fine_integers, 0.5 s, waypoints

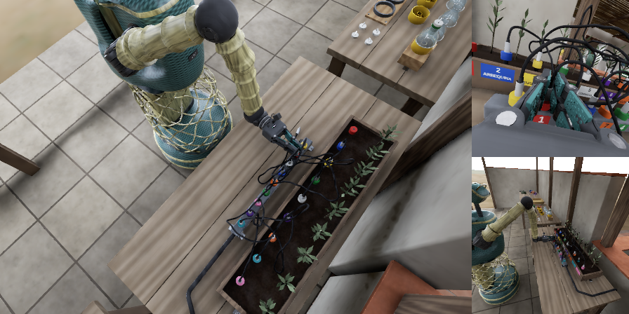R 792 -109 87, 98 -19 1, -19 -98 0, 11. Camera 931 -605 1100, -28 30 -91, 81 59 -5
79189,-10876,8672,21110,-2046,21303,1105

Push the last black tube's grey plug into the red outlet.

79243,-10883,7667,21504,-2058,20929,0
